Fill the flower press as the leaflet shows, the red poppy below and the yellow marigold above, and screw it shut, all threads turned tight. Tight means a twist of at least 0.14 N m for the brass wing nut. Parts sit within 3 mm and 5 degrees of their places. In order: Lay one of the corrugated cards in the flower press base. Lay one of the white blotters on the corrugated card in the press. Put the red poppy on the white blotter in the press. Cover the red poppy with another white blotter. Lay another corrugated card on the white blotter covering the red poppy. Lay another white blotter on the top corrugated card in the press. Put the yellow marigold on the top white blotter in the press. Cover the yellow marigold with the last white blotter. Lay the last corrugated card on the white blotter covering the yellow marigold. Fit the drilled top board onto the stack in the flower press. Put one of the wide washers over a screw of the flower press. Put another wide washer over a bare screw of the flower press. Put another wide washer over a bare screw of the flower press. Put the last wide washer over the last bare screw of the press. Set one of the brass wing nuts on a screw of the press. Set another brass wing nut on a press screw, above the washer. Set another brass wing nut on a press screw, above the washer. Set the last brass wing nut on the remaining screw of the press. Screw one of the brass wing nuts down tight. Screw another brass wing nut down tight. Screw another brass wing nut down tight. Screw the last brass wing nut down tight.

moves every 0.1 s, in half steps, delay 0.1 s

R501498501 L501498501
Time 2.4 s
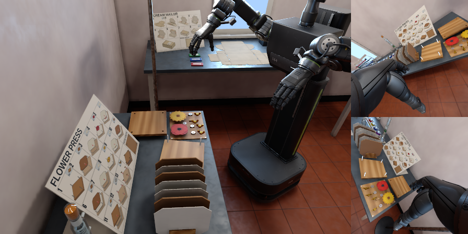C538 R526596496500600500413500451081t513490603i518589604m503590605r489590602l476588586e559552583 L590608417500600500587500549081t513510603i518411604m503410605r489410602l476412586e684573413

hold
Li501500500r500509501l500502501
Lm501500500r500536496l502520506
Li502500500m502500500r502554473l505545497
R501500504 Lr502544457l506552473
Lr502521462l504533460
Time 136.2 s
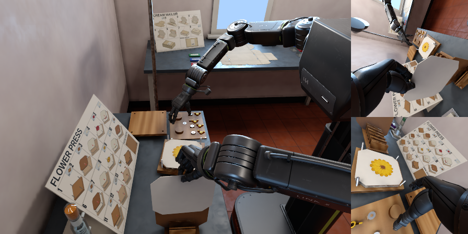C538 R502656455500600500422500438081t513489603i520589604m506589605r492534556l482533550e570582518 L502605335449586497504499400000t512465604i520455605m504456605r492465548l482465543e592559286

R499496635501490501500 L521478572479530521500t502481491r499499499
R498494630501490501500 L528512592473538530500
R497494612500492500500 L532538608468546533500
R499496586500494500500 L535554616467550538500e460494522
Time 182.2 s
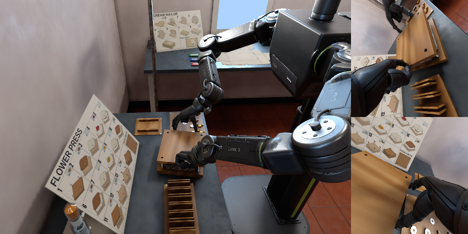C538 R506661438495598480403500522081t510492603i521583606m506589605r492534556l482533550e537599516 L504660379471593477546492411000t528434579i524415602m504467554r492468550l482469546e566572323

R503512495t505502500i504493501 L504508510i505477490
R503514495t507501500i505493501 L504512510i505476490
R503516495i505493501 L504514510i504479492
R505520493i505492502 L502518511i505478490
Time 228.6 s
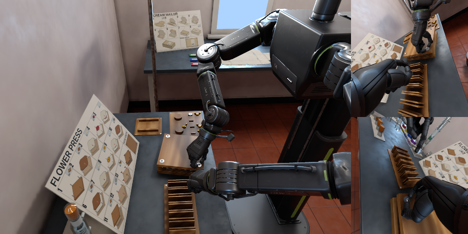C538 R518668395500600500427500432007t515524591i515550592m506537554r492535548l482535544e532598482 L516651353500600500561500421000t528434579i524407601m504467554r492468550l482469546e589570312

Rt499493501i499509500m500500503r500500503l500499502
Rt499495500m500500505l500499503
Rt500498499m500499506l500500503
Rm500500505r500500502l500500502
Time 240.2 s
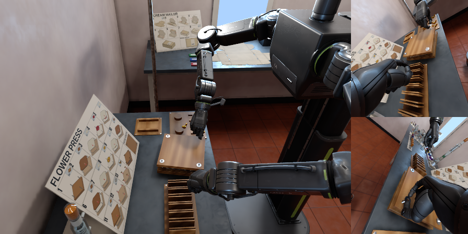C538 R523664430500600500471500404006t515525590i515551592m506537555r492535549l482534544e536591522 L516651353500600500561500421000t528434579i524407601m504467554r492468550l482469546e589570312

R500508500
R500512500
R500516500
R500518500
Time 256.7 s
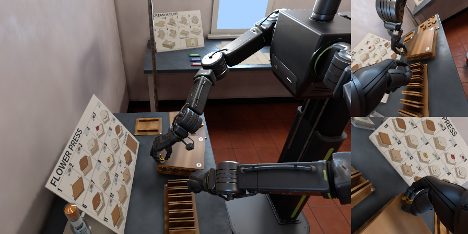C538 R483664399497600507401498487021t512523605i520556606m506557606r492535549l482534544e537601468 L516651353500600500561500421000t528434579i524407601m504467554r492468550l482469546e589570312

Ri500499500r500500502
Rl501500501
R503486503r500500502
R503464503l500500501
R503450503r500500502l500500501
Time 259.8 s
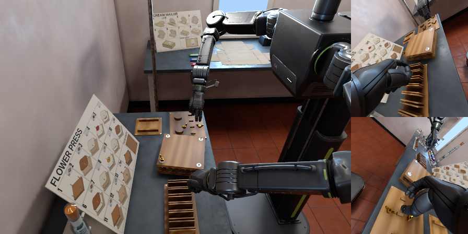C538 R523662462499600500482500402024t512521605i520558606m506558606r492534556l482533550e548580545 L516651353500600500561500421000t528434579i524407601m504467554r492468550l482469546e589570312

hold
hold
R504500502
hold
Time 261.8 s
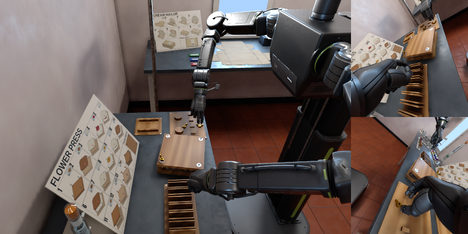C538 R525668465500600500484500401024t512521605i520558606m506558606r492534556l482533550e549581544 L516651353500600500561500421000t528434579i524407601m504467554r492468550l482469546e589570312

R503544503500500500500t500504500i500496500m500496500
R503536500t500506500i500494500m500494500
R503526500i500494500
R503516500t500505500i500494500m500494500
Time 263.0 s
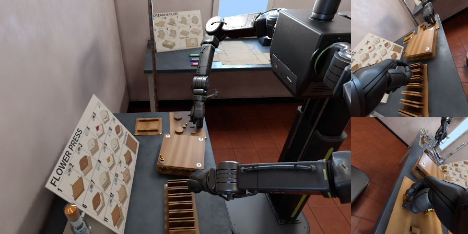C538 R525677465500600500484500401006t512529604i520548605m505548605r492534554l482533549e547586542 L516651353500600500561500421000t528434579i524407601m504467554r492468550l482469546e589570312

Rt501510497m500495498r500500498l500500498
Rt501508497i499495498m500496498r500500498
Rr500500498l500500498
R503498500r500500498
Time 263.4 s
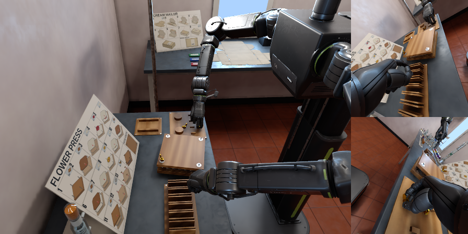C538 R525677465500600500484500401006t513529604i520548605m505548605r492533552l482533546e547586542 L516651353500600500561500421000t528434579i524407601m504467554r492468550l482469546e589570312

R503492500m500497499r500500498l500501498
R503484500
R497464497
R491442492t500508498r500501499l500501499
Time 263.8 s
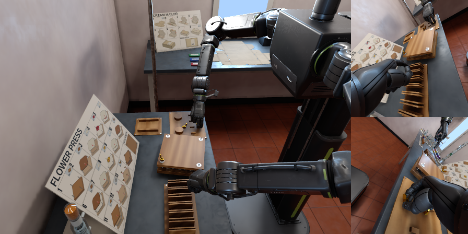C538 R525676465500600500484500401006t513529604i520548605m505548605r492533549l482534544e547586542 L516651353500600500561500421000t528434579i524407601m504467554r492468550l482469546e589570312

R477418480
R462402469500498500500e478450490
R445406453500496500500
R426422437500492500500m500496498r499501499
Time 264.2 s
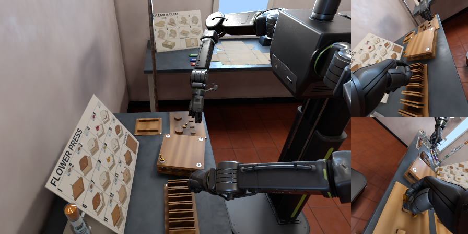C538 R522666462500600500484500401006t512529604i520548605m505548605r492534548l482535544e547580543 L516651353500600500561500421000t528434579i524407601m504467554r492468550l482469546e589570312

R407448422500488500500
R392472411500484500500
R389490408497484500500t501510497r500501499
R396504413497486500500t501511497i498494498m500495498
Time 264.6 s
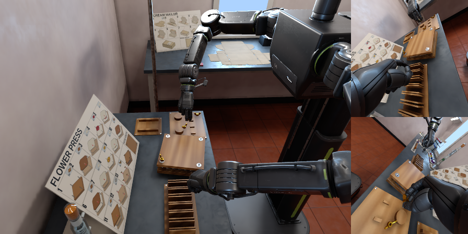C538 R508656452500600501490501401006t512529604i520548605m505548605r491535548l482535543e538577533 L516651353500600500561500421000t528434579i524407601m504467554r492468550l482469546e589570312

R411514424499490501500t501512496l500500499
R429522438499492501500
R447522456i499493498e481532424
R465520470
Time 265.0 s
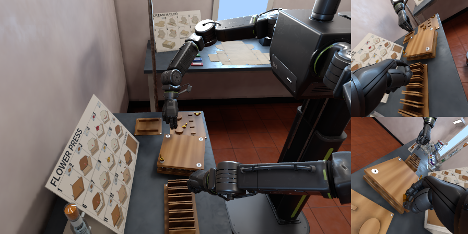C538 R493657439501600500497500400005t512530604i520548605m505548605r492536547l482535543e531584517 L516651353500600500561500421000t528434579i524407601m504467554r492468550l482469546e589570312

R481516485
R492508494
Rt500507498i499495498m500496498
hold
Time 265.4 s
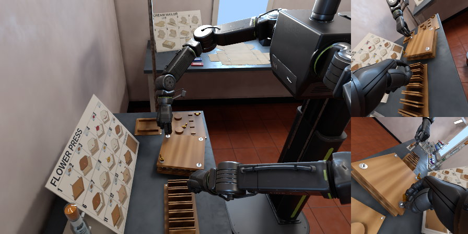C538 R488660435501600500498500400005t512530604i520548606m505548606r492536547l482535543e530587510 L516651353500600500561500421000t528434579i524407601m504467554r492468550l482469546e589570312

hold
hold
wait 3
R501498504
hold
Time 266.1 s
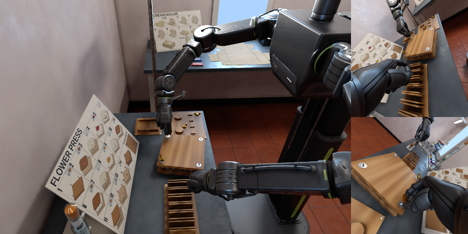C538 R488660435500600500498500400006t512529604i521547605m506548605r492536547l482535543e530587510 L516651353500600500561500421000t528434579i524407601m504467554r492468550l482469546e589570312

hold
hold
R500500503500500503500t502508497l500500501
R500502503
R500506503497500505500
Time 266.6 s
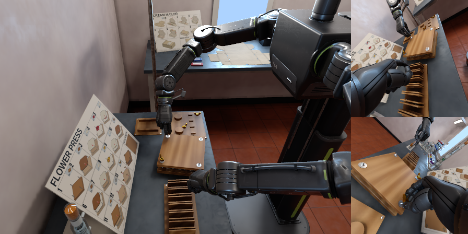C538 R487660435500600500498500400006t512529604i521547605m506548605r492536547l481535543e530587510 L516651353500600500561500421000t528434579i524407601m504467554r492468550l482469546e589570312

R501508504495500507500
R501512504
R503512503497500505500
R501512501
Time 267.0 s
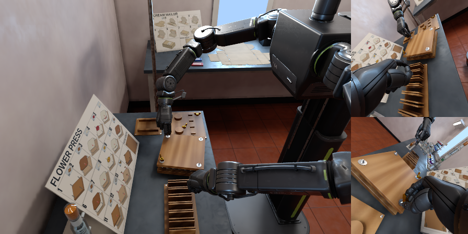C538 R487662435497600498498498400006t513529604i521548605m506548605r492536547l481535543e531588511 L516651353500600500561500421000t528434579i524407601m504467554r492468550l482469546e589570312

R501510501500504503500
R501508501501524501500
R501506501501548501500
R501502501500562500500e483434499
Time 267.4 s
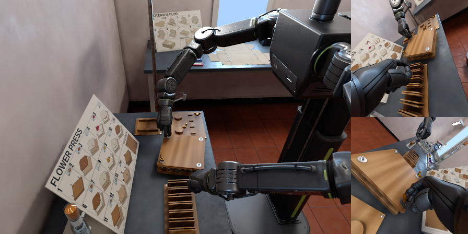C538 R487664435495600498495498400006t513529604i521548606m506547605r492536547l481535543e531589511 L516651353500600500561500421000t528434579i524407601m504467554r492468550l482469546e589570312

R503500503499566501500t500509498i498493498e481430490
R504500504499566499500t501510497m499496498l501500499
R505502503499574499500t502511497i497492497m499495498
R504502502499588499500
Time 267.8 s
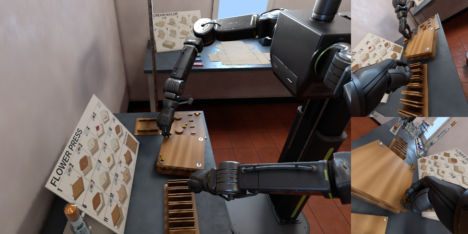C538 R487664435495600501462499408005t511530604i521548606m506547605r492536547l481535543e528580511 L517651353500600500561500421000t528434579i524407601m504467554r492468550l482469546e589570312

R501500501497602503500
R498498504498612504500t506510497
R498498504497594505500
R498498504498562504500
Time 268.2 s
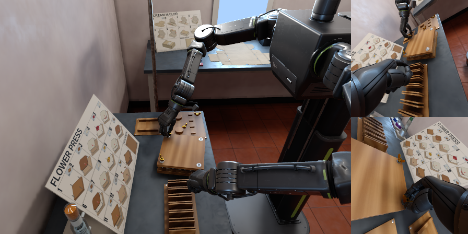C538 R488664435497600503423499437005t509530604i520548605m505548605r492536547l482535542e532589513 L516651353500600500561500421000t528434579i524407601m504467554r492468550l482469546e589570312

hold
hold
Rt505508498i499494498m500497498
hold
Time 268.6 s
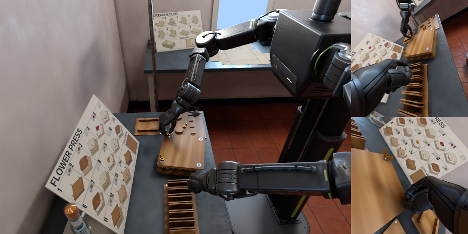C538 R487664435496600503409498459005t511530604i520548605m505546605r492536547l482535542e533594512 L516651353500600500561500421000t528434579i524407601m504467554r492468550l482469546e589570312

Rt505510497i499493497m500497498
Rt504511496i498492497m500496498
Rt504512496
hold
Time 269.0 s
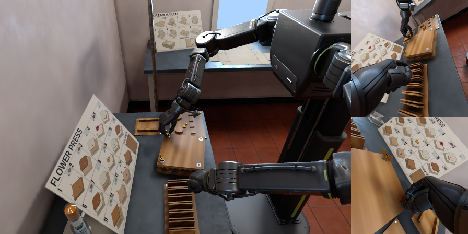C538 R487664435496600503409498460005t512529604i520548605m505546604r492536547l482535542e533594512 L516651353500600500561500421000t528434579i524407601m504467554r492468550l482469546e589570312

hold
Rt503508498i499494498m500498499
Rt501502500i500498500m500499500
Rt500499500i500501500m500501500
Rt500499500i500501500m500502500
Rt500498500i500502500m500502500
Rt500498500i500502500m500503500
Rt500494499i499507499m500507500r500500501l500500501
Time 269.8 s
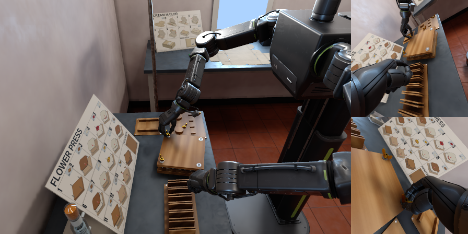C538 R487664435496600503408498460009t511527605i520550606m505548604r492536547l482535542e533594512 L516651353500600500561500421000t528434579i524407601m504467554r492468550l482469546e589570312

Rt501494500m500508501r500499503l500499503
Ri500506500m500507501l500498505
Rr500499505l500499503
R501494501
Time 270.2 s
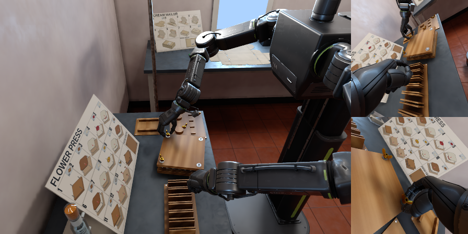C538 R487664435496600503408498460022t512522604i519557605m505556605r492535549l482534545e533594512 L516651353500600500561500421000t528434579i524407601m504467554r492468550l482469546e589570312

R501474501r500500503l500500501
R501456501e493472507
R503448503r500500502l500500501
R503454503l500500501
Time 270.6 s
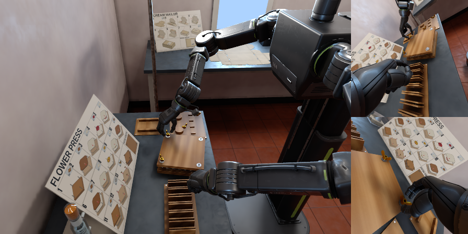C538 R487661435496600503409498460024t512521604i520558606m505557605r492535553l482533547e533593512 L516651353500600500561500421000t528434579i524407601m504467554r492468550l482469546e589570312

R503470503l501500501
Rr500499501l501499502
R501492501
Rl500500501
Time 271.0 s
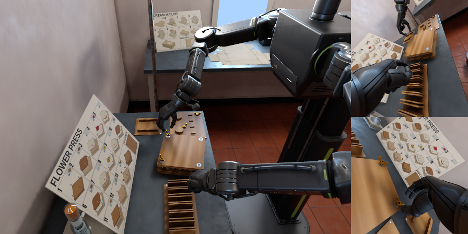C538 R487655435496600503408497460024t512521605i520558606m505557605r492534555l482533549e532590513 L516651353500600500561500421000t528434579i524407601m504467554r492468550l482469546e589570312

hold
hold
hold
R505500506500488500500
R509500513500472500500
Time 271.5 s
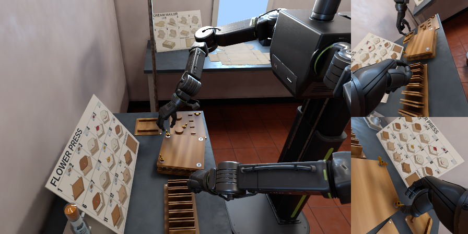C538 R487655435496600503409498460024t512521605i520558606m505557605r492533555l482533550e532589513 L516651353500600500561500421000t528434579i524407601m504467554r492468550l482469546e589570312

R514500522500450497500
R519500531500432497500e506462546
R524500533500420497500e502446541
R526498536500414497500
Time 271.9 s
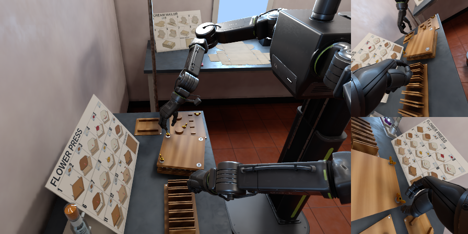C538 R489656438496600503423499437024t512521605i520558606m505557605r492533555l482533550e533587518 L516651353500600500561500421000t528434579i524407601m504467554r492468550l482469546e589570312

R525498537500412497500
R523498538500414497500
R518496538499416499500
R518496535499416499500
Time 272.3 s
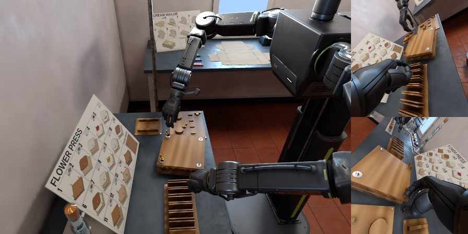C538 R494656444497600503461502408024t512521605i520558606m505557605r492533555l482533550e532576523 L516651353500600500561500421000t528434579i524407601m504467554r492468550l482469546e589570312

R522496534497412497500
R525496534496410496500
R526498533496410496500
R525498534497410497500e500530484
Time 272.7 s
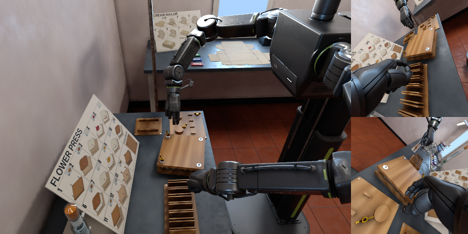C538 R496656449498600502506502400024t512521605i520558606m505557605r492533555l482533550e534580525 L516651353500600500561500421000t528434579i524407601m504467554r492468550l482469546e589570312

R525500534497412497500e493522474
R525502534499414499500e489512470
R526510536499422499500
R529520539500434497500
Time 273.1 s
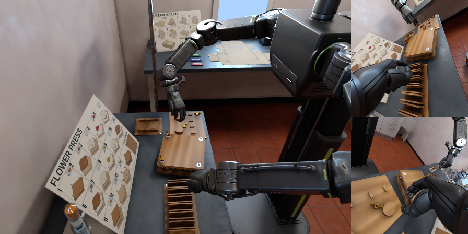C538 R500656455499600500551500414024t512521605i520558606m505557605r492533555l482533550e534584523 L516651353500600500561500421000t528434579i524407601m504467554r492468550l482469546e589570312

R529534541501452499500
R529546541501468499500
R526548538
R522544531
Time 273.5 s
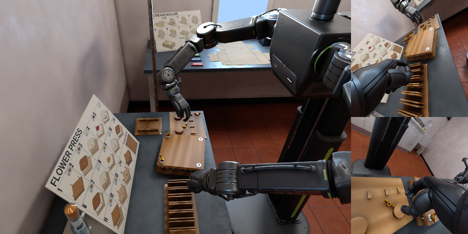C538 R504662460500600500571500430024t512521605i520558606m505557605r492533555l482533550e534587521 L516651353500600500561500421000t528434579i524407601m504467554r492468550l482469546e589570312

R516530521
hold
hold
hold
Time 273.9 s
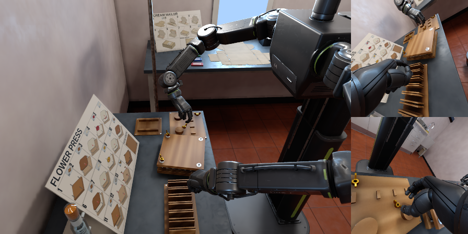C538 R506666464500600500573500431024t512521605i520558606m505557605r492533555l482533550e536590523 L516651353500600500561500421000t528434579i524407601m504467554r492468550l482469546e589570312

hold
hold
R501498501
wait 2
R501506501
R501514501500498500500
R503528503
R503538503500496500500e500518482
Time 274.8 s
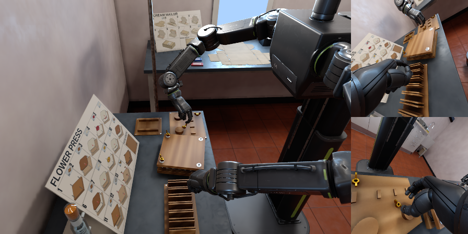C538 R506667464500600500573500431024t512521605i520558606m505557605r492533555l482533550e536590522 L516651353500600500561500421000t528434579i524407601m504467554r492468550l482469546e589570312

R501544504e499522477
R503544503t500503500i500496500m500497500e499520477
R501536501t500505500i500494500m500495500
R501524501t500505500i500494500m500495500
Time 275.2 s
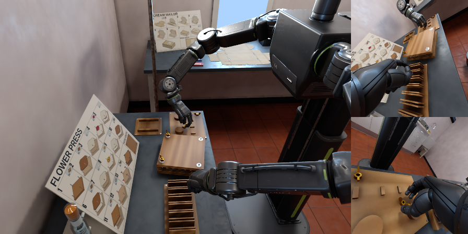C538 R506674464501600500574500433023t512521605i520557606m505557605r492533555l482533550e535594519 L516651353500600500561500421000t528434579i524407601m504467554r492468550l482469546e589570312

R501514501t500505500i500494500m500494500
Rt500505500i500494500m500494500
Rt500505500i500494500m500494500
Rt500503500i500493500m500494500
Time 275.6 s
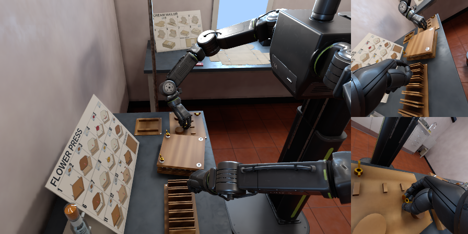C538 R506677464500600500574500433010t512527605i520550606m505550606r492533555l482533550e535595518 L516651353500600500561500421000t528434579i524407601m504467554r492468550l482469546e589570312

Rt500503499i500498499m500498499
Rt501509497i499497498m500497498r500500499l500500499
Rt502514495i498496497m499496497r500500497l500500498
Rl501500498
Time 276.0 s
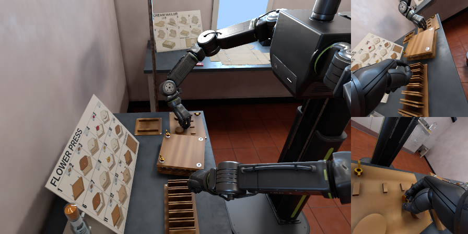C538 R506677464500600500574500433007t512527605i520547606m506547606r492533555l482533549e535595518 L516651353500600500561500421000t528434579i524407601m504467554r492468550l482469546e589570312

Ri499493497m499494497l501501498
Rt501511496i499492497m500494497r500500498l501501498
Rr500500498
Rt500510497i498493498m500495498r500500498l500500498
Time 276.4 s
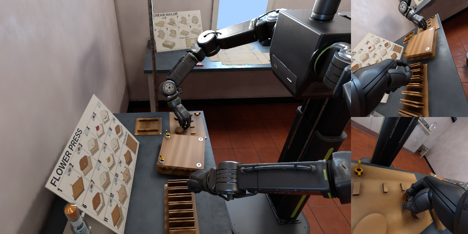C538 R506677464500600500574500433005t513529604i521548605m505547605r492533552l483534547e535595518 L516651353500600500561500421000t528434579i524407601m504467554r492468550l482469546e589570312

Rt500508498i498494498m500496498r500500498l500500498
R501494501r500500498
R503484500r500501498l500500498
R504466496i499495498l500501499
